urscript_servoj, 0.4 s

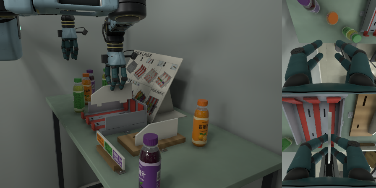R joints 91 16 -102 93 -90 78 -13, 439 -2 170, 0 -1 -100, 0 -100 1, 0, tips 18 -6 130, 19 8 130, -19 8 130, -19 -7 130. L joints 78 90 -75 127 -89 91 -54, 363 353 248, 0 0 -100, 0 -100 0, 30, tips 19 23 131, 19 -23 131, -19 -23 131, -19 23 131. Torso joints 769. Base. Camera 63 -836 397, 49 83 -27, 86 -50 1
servoj([1.5808, 0.2794, -1.7809, 1.6218, -1.5758, 1.3666, -0.2264]) # right
rq_move(255) # right
set_thumb([0.018, -0.006, 0.130]) # right
set_index([0.019, 0.008, 0.130]) # right
set_middle([-0.019, 0.008, 0.130]) # right
set_ring([-0.019, -0.007, 0.130]) # right
servoj([1.3538, 1.5732, -1.3143, 2.2082, -1.5473, 1.5969, -0.9347]) # left
rq_move(187) # left
set_thumb([0.019, 0.023, 0.131]) # left
set_index([0.019, -0.023, 0.131]) # left
set_middle([-0.019, -0.023, 0.131]) # left
set_ring([-0.019, 0.023, 0.131]) # left
set_torso([0.769])
set_base([0.000, 0.000, 0.0000])

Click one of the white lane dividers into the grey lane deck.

servoj([1.4598, -0.0491, -1.7990, 1.1994, -1.5979, 1.3170, -0.3034]) # right
set_thumb([0.018, 0.026, 0.104]) # right
set_index([0.019, -0.037, 0.084]) # right
set_middle([-0.019, -0.036, 0.085]) # right
set_ring([-0.019, 0.037, 0.084]) # right
servoj([1.3546, 1.5723, -1.3135, 2.2119, -1.5468, 1.5978, -0.9302]) # left
rq_move(186) # left
set_base([0.000, 0.000, -0.0003])
